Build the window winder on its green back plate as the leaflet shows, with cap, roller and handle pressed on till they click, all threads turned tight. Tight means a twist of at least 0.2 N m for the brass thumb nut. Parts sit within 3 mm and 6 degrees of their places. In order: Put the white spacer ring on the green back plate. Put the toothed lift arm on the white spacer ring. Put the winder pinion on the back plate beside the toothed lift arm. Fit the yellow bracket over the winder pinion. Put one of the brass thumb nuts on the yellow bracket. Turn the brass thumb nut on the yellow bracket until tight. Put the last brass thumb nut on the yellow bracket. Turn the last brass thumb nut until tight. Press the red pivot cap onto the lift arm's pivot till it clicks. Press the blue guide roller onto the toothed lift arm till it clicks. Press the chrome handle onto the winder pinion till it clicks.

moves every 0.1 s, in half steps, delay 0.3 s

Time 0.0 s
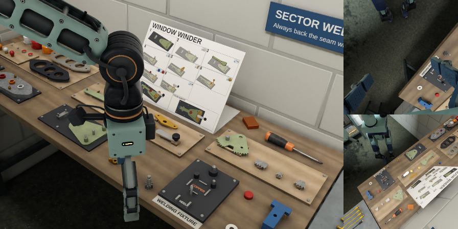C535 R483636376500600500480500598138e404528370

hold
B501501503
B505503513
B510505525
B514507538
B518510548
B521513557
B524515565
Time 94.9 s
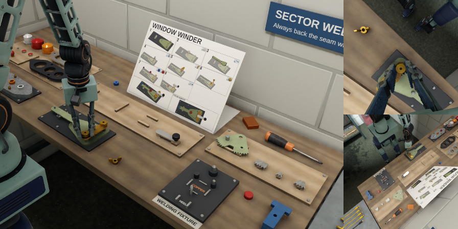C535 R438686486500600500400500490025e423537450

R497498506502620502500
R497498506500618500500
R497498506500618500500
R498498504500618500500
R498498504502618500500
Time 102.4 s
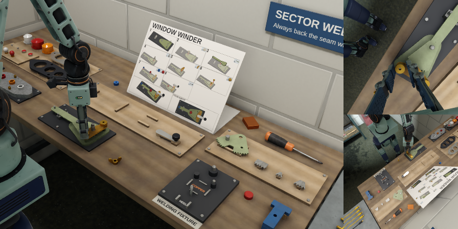C535 R438686487500600500462500592031e413538455

R500500498500384500500
R500500498500382500500
R500500500498380500500
R502500500498384500500
R502500500500384500500
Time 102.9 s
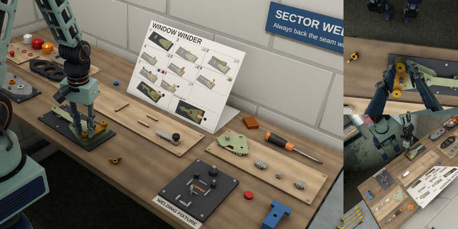C535 R438686487500600500400500506031e421537450

R500500500500384500500
R500500498500384500500
R500500500500384500500
R500500498500384500500
R502500500500384500500
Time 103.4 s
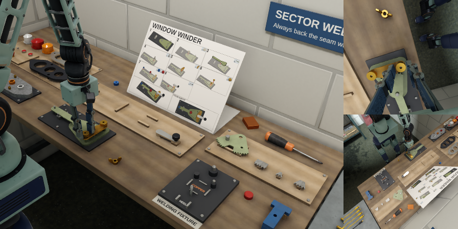C535 R438686487500600500452500412031e430538447

R502502500500382500500
R500502500500392500500
R500500500498432500500
hold
R500500500500498500500
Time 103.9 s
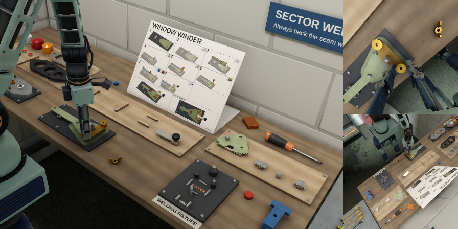C535 R438686487500600500556500417031e440540442

hold
R500500498500508500486
R498500500500548500500
R498500500502588500500
R500500500502608500500
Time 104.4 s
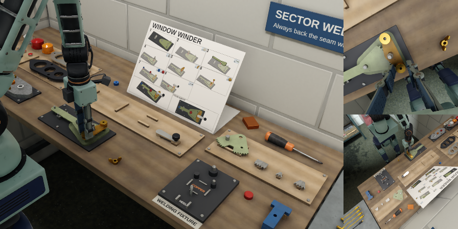C535 R438686487500600500563500422031e440540442

R500500500500612500500
R498500502500612500492
R498500502500610500500
R498498502500612500500
R498498502500610500500
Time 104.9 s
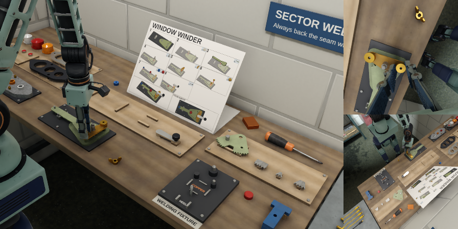C535 R438686487500600500473500404025e432538446

R498498504500610500500
R498498504502610500500
R498498504502610500500e467496515
R498498504502608500500
R498498504500612500500
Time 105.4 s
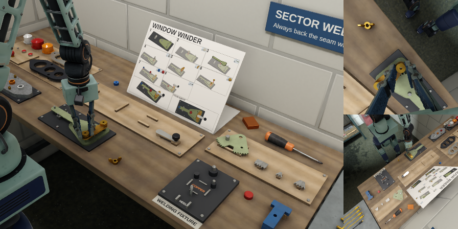C535 R438686486500600500403500477025e424537449

R497498506500610502500
R497498506502608500500
R497498506502610500500
R498498504502612500500
R498498504502610500500
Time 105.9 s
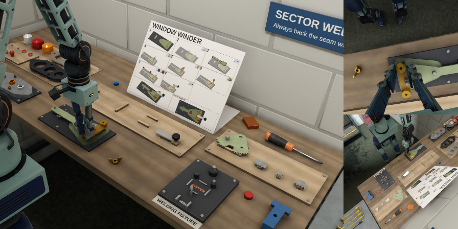C535 R438686486500600499431501572025e416537454

R498498504500608500500
R498498504500610502500
R496498504502610502500
R496498504500606500500
R496498504500584500500
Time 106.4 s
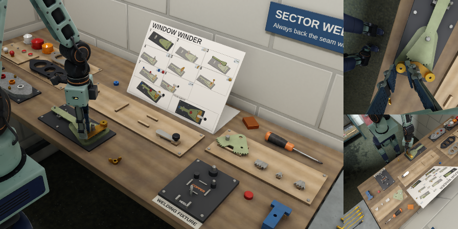C535 R438686486500600500529500596025e408538457

R496498504500562500500e473506510
R496498504500554502500
R496498504500552502500
R496498504500552502500
R494498503500552502500
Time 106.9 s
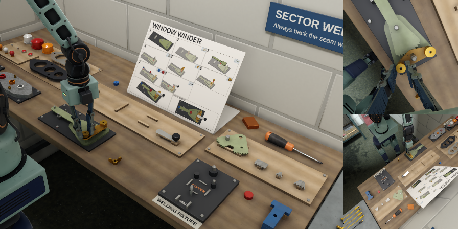C535 R438686486500600500587500549025e401540461

R494498503500552502500
R494498503500550502500
R494498503500552502500
R494498503500552502500
R494498503502552502500
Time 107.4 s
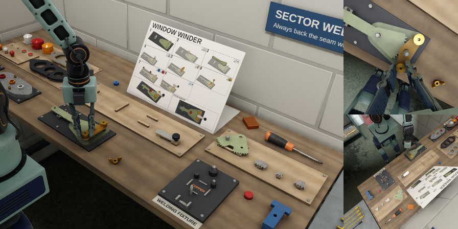C535 R439686486501600499600499496025e396542463

R494498503502548502500
R492498503500528502500
R492498503500508502500
hold
hold
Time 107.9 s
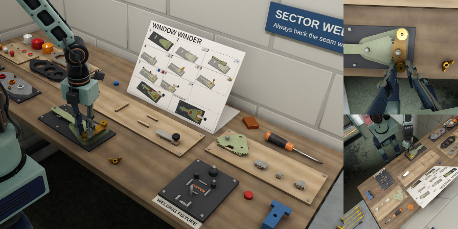C535 R439686486501600500591499460025e392544465

R498500500500500500500
hold
hold
hold
R500500500500500500500
hold
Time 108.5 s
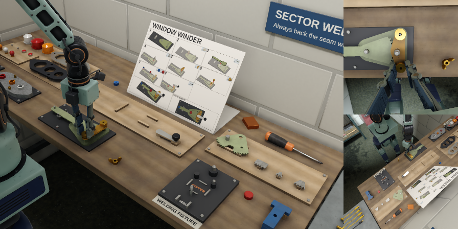C535 R439686486501600500591499458025e392544465

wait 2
R496500502500456502510
R494498503500414502507
R494498503500398500500
R498500500500400500500
R500500498500400500500
R502500500502400500500
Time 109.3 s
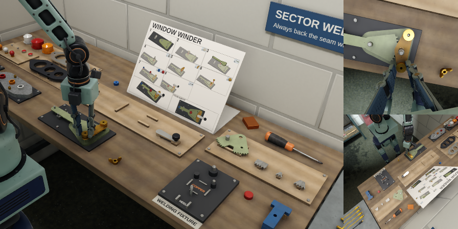C535 R438686487500600500600500497032e397542462

R500500500502402500500
R500498500500402500500
R500498498500404500500
R502500500500404500500
R502500500500402500500
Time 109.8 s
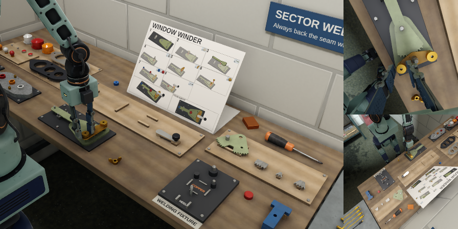C535 R438686487500600500560500580032e406539458

R500500500500408500500
R500500500500444500500
R500500500500484500486
R500500500500520500500
R498500500500544500500
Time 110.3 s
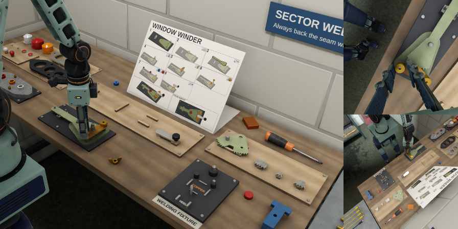C535 R438686487500600500477500597032e412538455

R498500504502556500500
R498500504502556500500
R498500504500556500492
R498500504500558500500
R498500504500558500500
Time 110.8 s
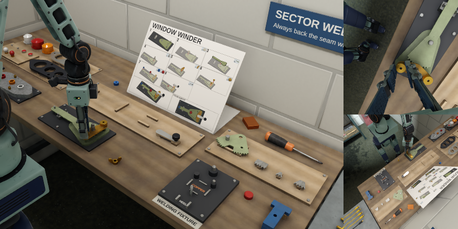C535 R438686486500600500506500600025e410538456

R498500504502556500500
R502500500500480500500
hold
R502500500500484500500
R500500500
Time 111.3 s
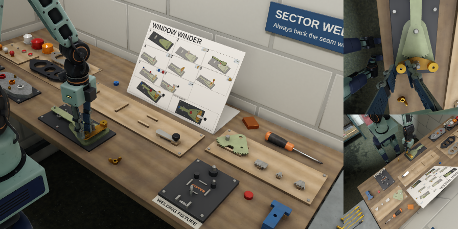C535 R438686487500600500547500588026e407539458

hold
R500500500500502500510
R500500500500502500506
hold
hold
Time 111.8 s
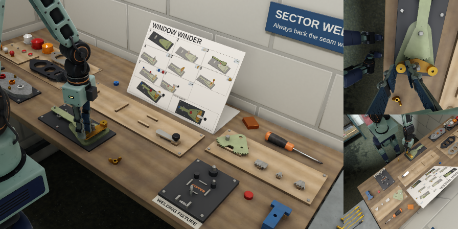C535 R438686486500600499532501595025e408539457

R500488498
R502460498
R525448490500498500513
R571458472500496500500
R608478457500494500500
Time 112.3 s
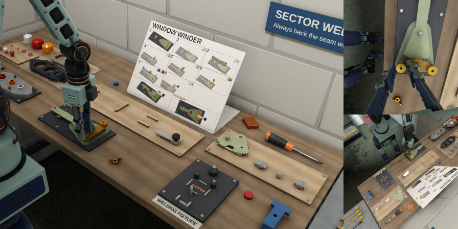C535 R438684486500600499533501594031e406536454

R621492452500494500500
R625496448500492498500
R623500450500492498500
R623500450500494500500
R621500452500494498500
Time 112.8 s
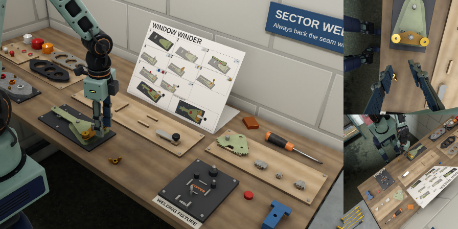C535 R461676477500600500528500596044e419535449

R619500452500492498500
R621500450498492498500
R623500450498494498500
R621500450500494498500
R619500452500494498500
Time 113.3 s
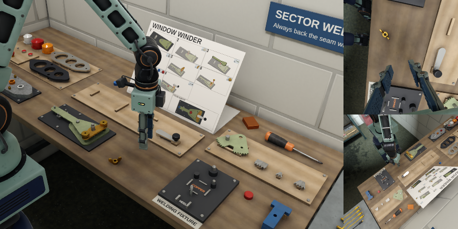C535 R495676463499600500521500598044e439542449

R619500452500494498500
R623500450500494498500
R623500448500492498500
R621502452500492498500
R621510452500494496500
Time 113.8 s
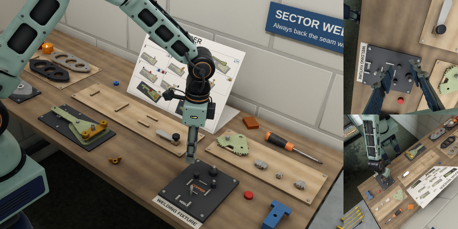C535 R528676449499600500515500599044e460555445

R606524457500494496500
R587542465
R558548481502498498500
R529544492
R508530499
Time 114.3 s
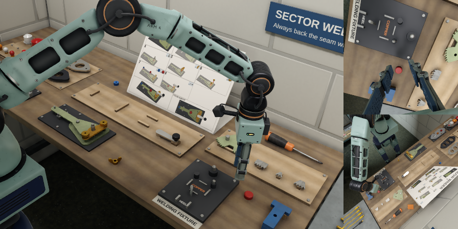C535 R559680435499600500509501600044e480578435

R502512502
hold
R500500502
hold
R496506498
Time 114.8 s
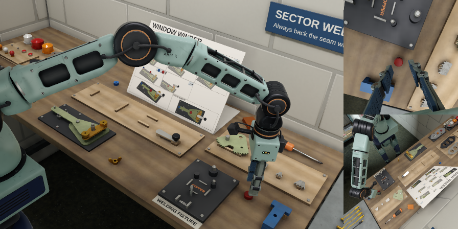C535 R565688433500600500508500600044e483585434

R493522493498498500500
R491532491
R494532496
R498524498
R500512500
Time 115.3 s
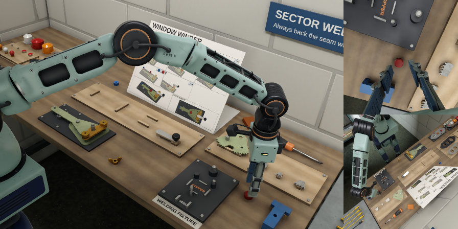C535 R564691433500600500508500600044e483585434

R500504500500500500474
hold
hold
hold
hold
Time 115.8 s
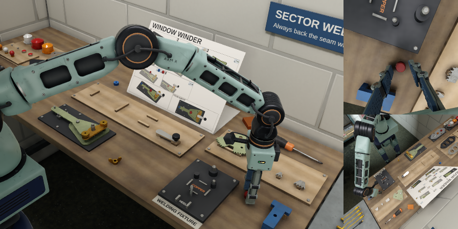C535 R563696432500600500507500600040e484587434

hold
R500486502500500500492
R498460502e487476507
R483436509500496500500e477452512
R458420523500492500500e458422519
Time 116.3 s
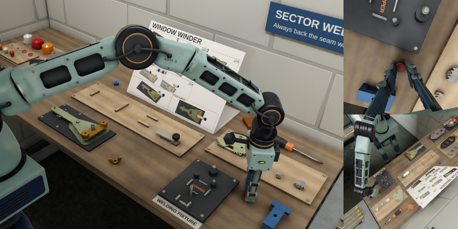C535 R563696432500600500508500600025e484586434

R430422538500486500500e440404525
R407446550500480502500e431410530
R395474557500476502500
R388492561500476502500
R386498561500476502500
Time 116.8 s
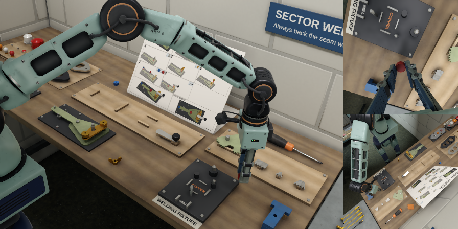C535 R552678438502600500500500600025e471565440

R388500561498476502500
R390500561498476502500
R390500561500476502500
R388500561500476502500
R391500559500476502500
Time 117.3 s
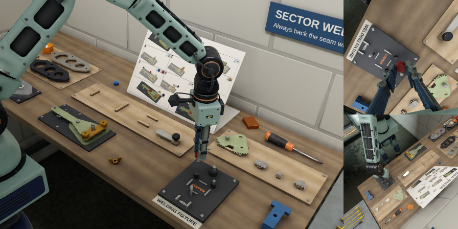C535 R522675455501600500477501597025e451548445

R388502561500476502500
R388502561500474502500
R388500561500476502500
R390500561500476502500
R390500561500476502500
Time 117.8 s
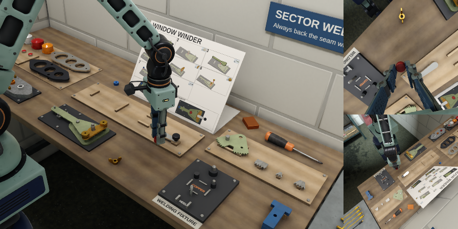C535 R488676474501600500452501588025e434540448

R388500561500476502500
R389500559502476502500
R389500559502476502500
R388502561500476500500
R390508561500476500500
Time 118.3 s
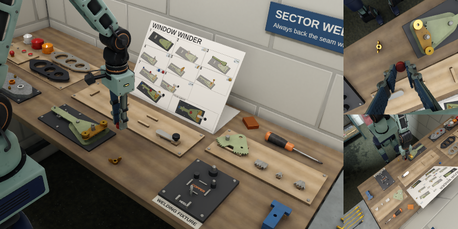C535 R461676489501600500435501576025e420536450

R401518556500478502500
R422532544500482502500
R445540529502488502500
R473536514502494502500
R492526503
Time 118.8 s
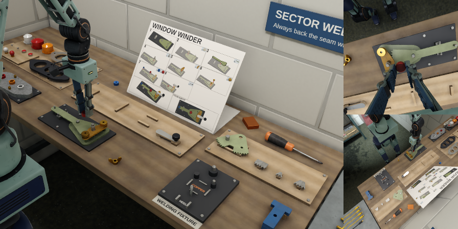C535 R432678505501600499420501560025e410539458

R500512502
hold
hold
hold
hold
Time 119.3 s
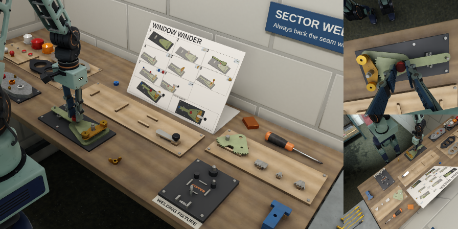C535 R426686508500600500418500557025e410542462

R502502500
R506504501
R508506501
R504508502
R500510502
R500510500
R500510498
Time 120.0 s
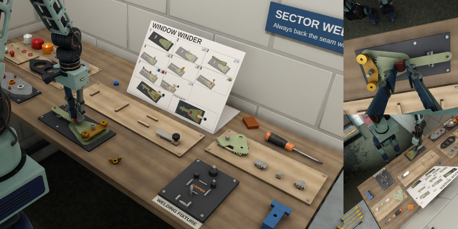C535 R428686508500600500418500557025e411543463

R500510500
R500512500
R500514500
R500518500
R500524500
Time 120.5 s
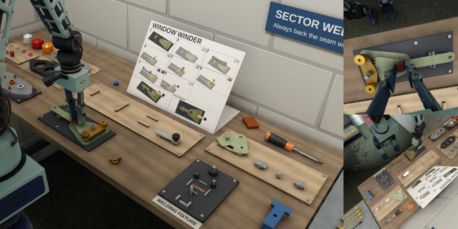C535 R428689508500600500418500557025e412544464

R500502502
hold
R500498500
hold
hold
